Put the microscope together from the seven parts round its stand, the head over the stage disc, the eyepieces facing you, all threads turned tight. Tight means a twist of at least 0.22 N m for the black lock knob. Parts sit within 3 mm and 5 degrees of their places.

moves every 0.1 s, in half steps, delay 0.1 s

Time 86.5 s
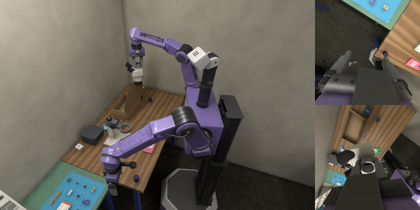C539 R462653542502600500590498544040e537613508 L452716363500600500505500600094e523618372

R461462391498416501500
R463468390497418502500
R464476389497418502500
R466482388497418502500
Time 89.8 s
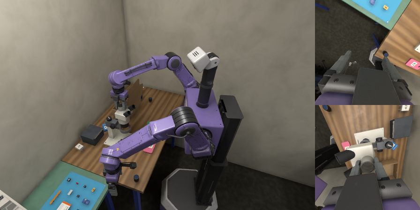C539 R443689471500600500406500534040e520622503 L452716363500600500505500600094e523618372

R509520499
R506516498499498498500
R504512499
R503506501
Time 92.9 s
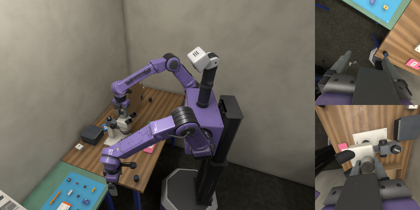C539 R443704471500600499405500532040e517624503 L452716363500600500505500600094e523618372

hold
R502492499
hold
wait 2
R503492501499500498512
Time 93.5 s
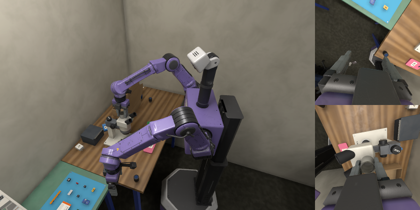C539 R443704471500600499405500532040e517624503 L452716363500600500505500600094e523618372

R503498501500500500500
hold
R503500501
R503486501
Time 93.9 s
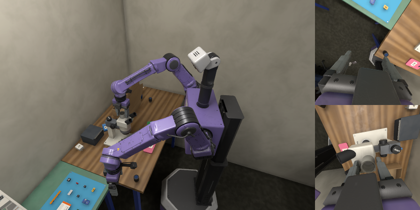C539 R444703471500600499405500532052e517624503 L452716363500600500505500600094e523618372

R506462501500498500500
R508436502500496500500
R522414512500490500500
R541402525500482500500
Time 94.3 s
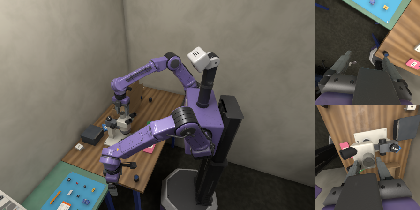C539 R445695471500600499405500530052e520621504 L452716363500600500505500600094e523618372

R564406549500474500500
R583418570500470500500
R594438591500468500500
R599458605499468498500e587474620
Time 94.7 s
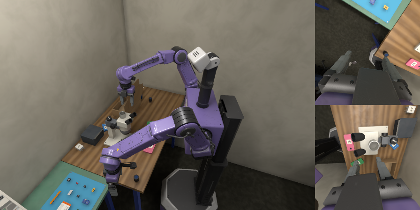C539 R456681480499600499401499516052e533614514 L452716363500600500505500600094e523618372

R594480615501466497500e574496650
R585500624501466497500e553528684
R575518630502466499500e539558695
R567532633502466499500e532586695
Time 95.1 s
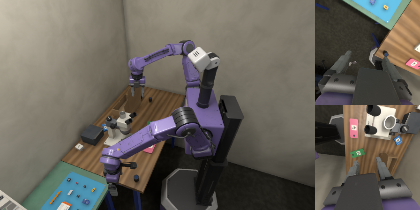C539 R470679499500600499400500498052e543616541 L452716363500600500505500600094e523618372

R560544633502466499500e528608683
R552554631502466499500e528628664
R543564630502466499500e527648648
R536572630502466499500e524668630
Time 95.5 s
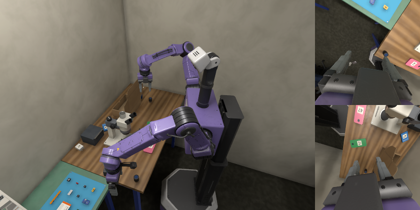C539 R479687520500600499402499479052e549634569 L452716363500600500505500600094e523618372

R529578627502470499500e526682610
R524584626502476499500e529688587
R521588625502484499500e534684562
R517592623e541668540
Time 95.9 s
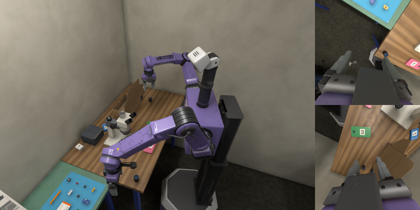C539 R484699540500600498406499465052e553664584 L452716363500600500505500600094e524618372

R515594623e549648523
R511598620e548622507
R507600618e552600499
R504602618e549580494
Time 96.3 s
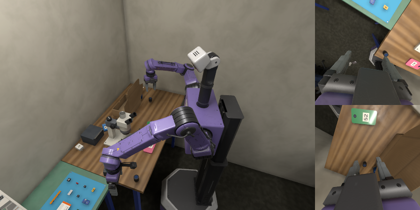C539 R485714559500600498407499464052e561685587 L452716363500600500505500600094e523618372

R500604615e542566491
R498608612e532554491
R496612609e527550489
R492616604503500501500e517546489
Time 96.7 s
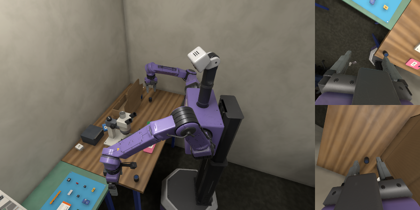C539 R485731577500600498407500464052e566695585 L452716363500600500505500600094e523618372

R492608589e512530492
R492596568e505512497
R496574544
R498554523503500501500
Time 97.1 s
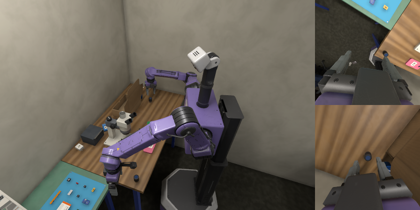C539 R484746589500600499407500464052e567698584 L452716363500600500505500600094e523618372

R499536510
R499522503
hold
hold
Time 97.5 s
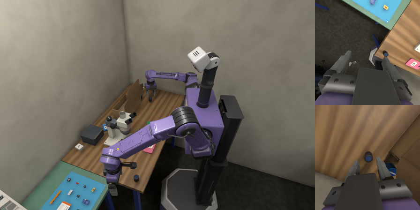C539 R484751591500600500407500464052e568699584 L452716363500600500505500600094e523618372

hold
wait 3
R497502499
hold
hold
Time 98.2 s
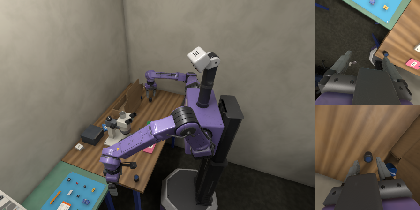C539 R484751591500600500407500464052e568699584 L452716363500600500505500600094e523618372

hold
R500502500
R498512501
R497526502
R496544501
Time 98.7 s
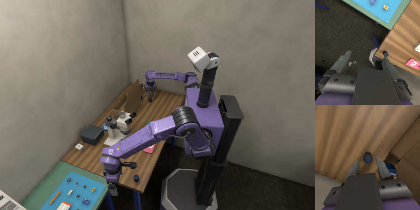C539 R483753591500600500407500464052e567698585 L452716363500600500505500600094e523618372

R496554501
R498554501
R500544500
R500530500e498496501
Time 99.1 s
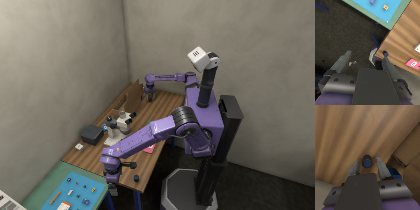C539 R483761591500600500407500464052e566698585 L452716363500600500505500600094e523618372

R500518500e499488503
R500510500
hold
hold
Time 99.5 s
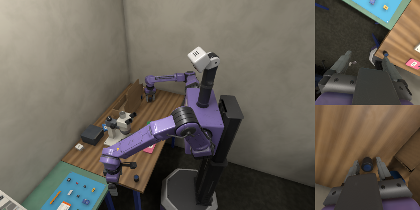C539 R483764591500600500407500464052e566696585 L452716363500600500505500600094e523618372

hold
R500500500500500500468
hold
hold
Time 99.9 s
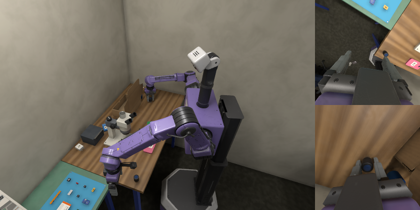C539 R483764591500600500407500464031e566696585 L452716363500600500505500600094e523618372

hold
R500498500
R500484500
R501466497500502500500
R504442481500512500500
R507422460500526500500
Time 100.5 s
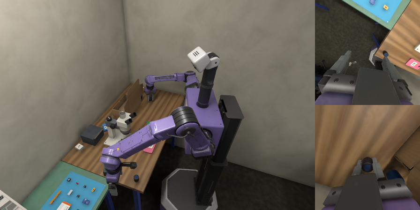C539 R483761591500600500407500464030e566696585 L452716363500600500505500600094e523618372

R509406431500540500500
R512400410500552500500
R513400397499558498500
R515404389499562498500
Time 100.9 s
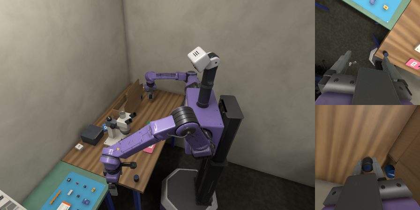C539 R484746580499600500401499486030e568695585 L452716363500600500505500600094e523618372

R514406385499562498500
R515408382499564498500
R514412380499564498500
R514414377499564498500
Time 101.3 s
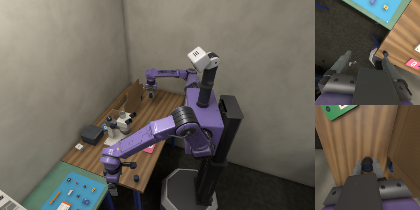C539 R486731562499600500402499520030e565689586 L452716363500600500505500600094e523618372

R514416377499564498500
R513416376497564499500
R512418374497564499500
R511420372494564502500
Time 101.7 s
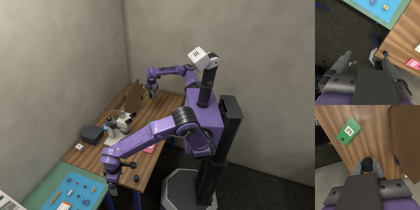C539 R488718543499600500415499553030e556678587 L452716363500600500505500600094e523618372

R509422369487564509500
R505426367479562519500
R500426367476562528500
R498428367475562534500
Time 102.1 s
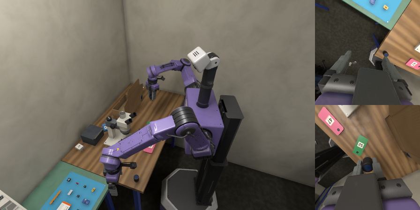C539 R488706522492600495438499578030e549666584 L452716363500600500505500600094e523618372

R495430366477562537500
R492432366481562539500
R488436366483562540500
R485440366487560542500e453366409
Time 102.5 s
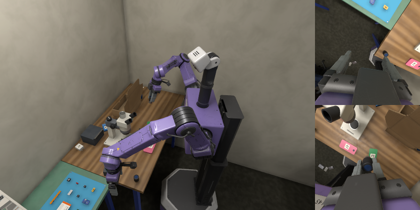C539 R487695501470595491469499595030e543650578 L452716363500600500505500600094e523618372

R480446366490560543500e447360381
R473456366494560545500e442366351
R458476372497560545500e440376324
R443498386500560543500e448394304
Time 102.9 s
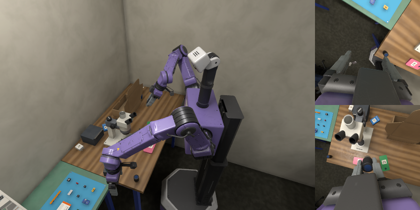C539 R485687483450587500498499600030e536633563 L452716363500600500505500600094e523618372

R435520421502552539500e463426325
R437534460504542531500e474456364
R450534490503526522500
R465528504
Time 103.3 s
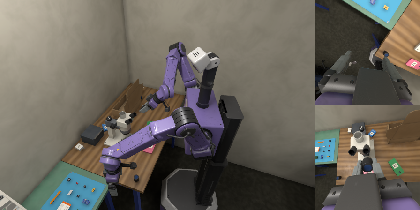C539 R474689468435573521530500595030e528619532 L452716363500600500505500600094e524618372

R478518507501506504500
R489510505
hold
hold
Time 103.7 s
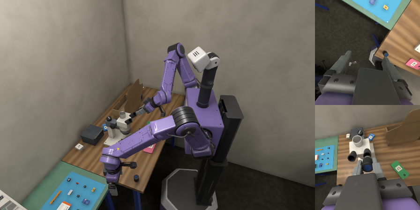C539 R471692469434571524534500594030e527619530 L452716363500600500505500600094e524618372

hold
R500500500
hold
hold
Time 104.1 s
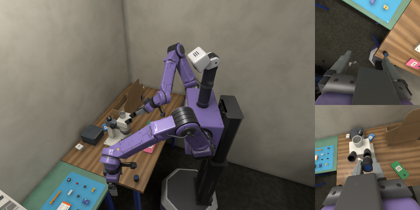C539 R470693469434571524534500594030e527619530 L452716363500600500505500600094e524618372

R497502499
R496506501
R492508503
R491510504501500502500
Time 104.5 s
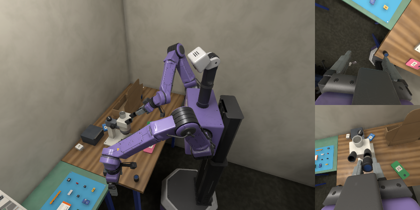C539 R470693469434571524534500594030e526619530 L452716363500600500505500600094e524618372

R491510504
R491512504
R492512503
R491512504
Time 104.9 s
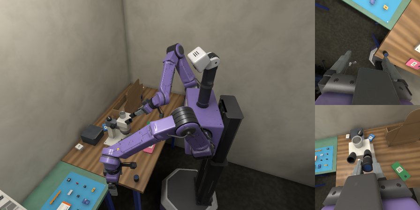C539 R468695470433570524534500594030e525619529 L452716363500600500505500600094e524618372

R491510504
R491510504
R491510504
R491510504e487508502
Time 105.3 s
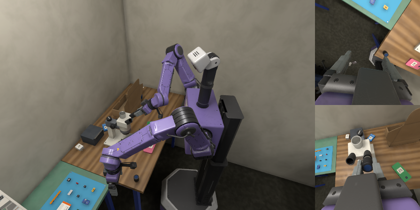C539 R467696470433570524534500594030e524620529 L452716363500600500505500600094e524618372

R491510504
R491510504
R491510504
R491510504
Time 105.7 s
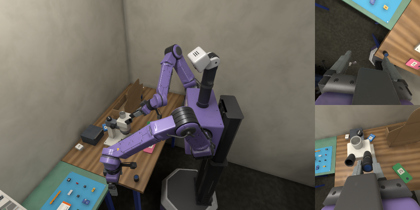C539 R465698471433570524534500594030e522621530 L452716363500600500505500600094e523618372

R489510502
R491510504
R492508503
hold
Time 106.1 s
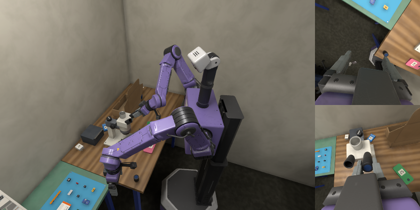C539 R464700472433570524534500594030e521622530 L452716363500600500505500600094e523618372

hold
hold
R498500501
hold
hold
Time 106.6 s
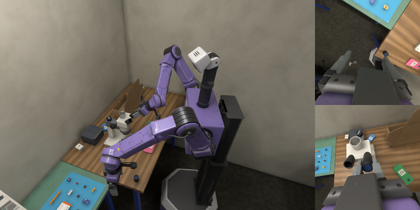C539 R464700472433570524534500594030e521622530 L452716363500600500505500600094e523618372

hold
R500500500
hold
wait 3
R500500500500500500515
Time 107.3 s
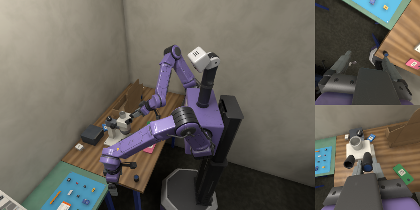C539 R464700472433570524534500594030e521622529 L452716363500600500505500600094e523618372

hold
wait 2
R504496499 L506506508
R512488497 L513516523
R524476493 L524532547500502500500
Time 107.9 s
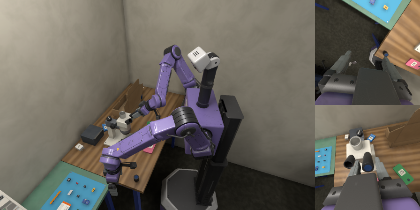C539 R464700471433570524534500594045e522621529 L452717364500600500505500600094e524618373

R539460491 L537546569500508500500
R552452506497500492500e538486532 L545558585500514500460
R561452541492500477500e541504583 L549564592500518500460
R557470578486500461500e534534631 L551568594500522500460
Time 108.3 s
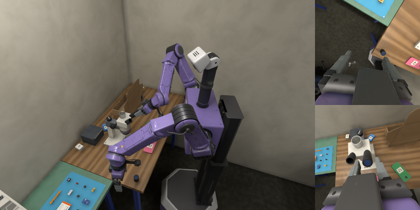C539 R470694471434572524534500594045e528619533 L458724374500600500510500600077e523616377

R539494609483500449500e528562654 L549572595500524500500
R518516625479500444500e521586654 L547580591500524500500
R502532629481500443500e517598640 L544588584500524500500
R493542627481500443500e518602620 L536588565502522499500
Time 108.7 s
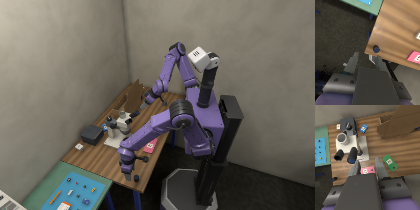C539 R476692487455588516534500594045e532630558 L466736389500600499522501597053e519618384

R492544625481500443500e519598598 L524580544502518499500
R494540617482500447500e522584577 L514564524502512499500
R498532602483500453500e518568555 L505546511
R501524581488500465500 L502530503
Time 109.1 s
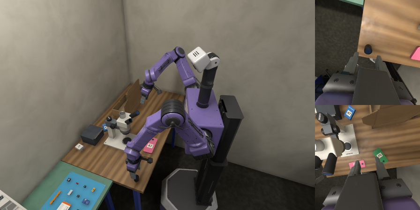C539 R475698507483598505534501594045e535645572 L470748396501600500532500595053e512622387

R503516558492500474500 L500518500
R501508538496500483500
R501504523498500489500
hold
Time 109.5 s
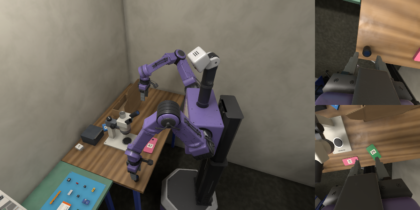C539 R476701515497600500534501594045e537649575 L470751396501600500532500595053e510623387

hold
hold
hold
hold
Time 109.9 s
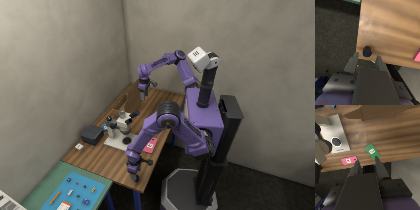C539 R476701517499600500534500594045e537649575 L470751396500600500532500595053e510623387

L499512498
L499528498501500502500
L499546498
L500554500
L500552500
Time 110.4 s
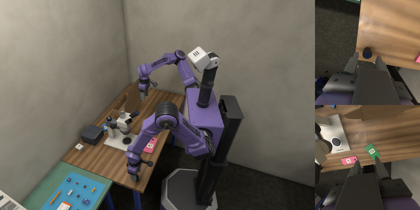C539 R476701517499600500534500594045e537649575 L469756396500600500532500595053e505627388

L500542500498502501500
L500530500
L500518500
hold
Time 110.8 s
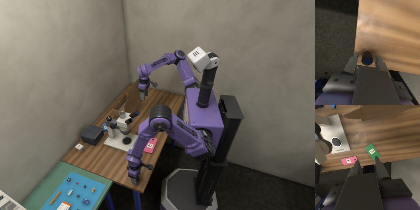C539 R476701517499600500534500594045e537649575 L469762396500600500533500595053e502630389

hold
hold
hold
L502500499500500500468
hold
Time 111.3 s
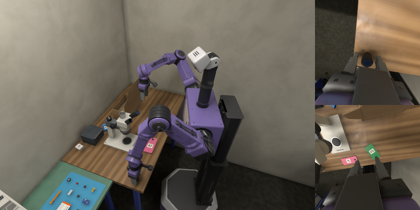C539 R476701517499600500534500594045e537649575 L469763396500600500533500594053e501631390

hold
L500500500
L500492500
L500478500
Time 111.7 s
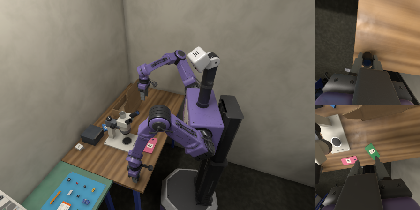C539 R476701517499600500534500594045e537649575 L470763396500600500533500594030e501631390

L501454504
L506426513
L512402526
L517384539
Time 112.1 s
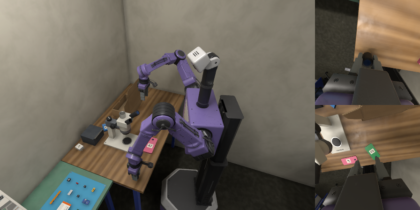C539 R476701517499600500534500594045e537649575 L470754398499600500533500594030e509624389

L521376549
L522374555
L519378557501500502500
L520388559503500505500e590466466
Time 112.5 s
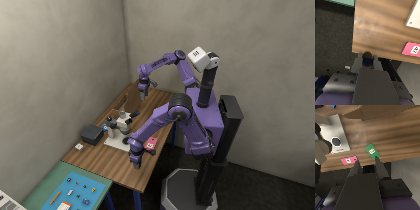C539 R476701517499600500534500594045e537649575 L473734406499600500533501594030e525614391

L518396560507500510500e561492380
L515398562509502521500e535528308
L506394563512500533500e518554293
L497390567514500543500e514562330
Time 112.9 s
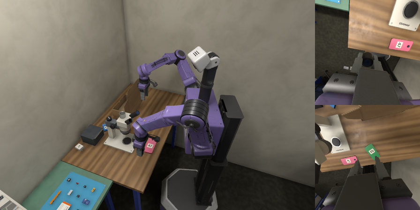C539 R476701517499600500534500594045e537649575 L477717416490599503534500594030e534615368

L497388574517498547500e512554384
L499390585517498547500e509534434
L499394592516500545500e504516471
L495402597516500545500e493504497
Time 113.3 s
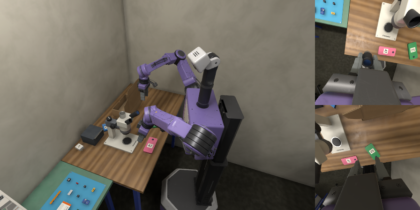C539 R476701517499600500534500594045e537649575 L476700428465593511533501594030e535622353

L488414602516502545500e478498517
L474438609517502544500e455494537
L461464610517502544500e435496553
L451494593517502539500e427502553
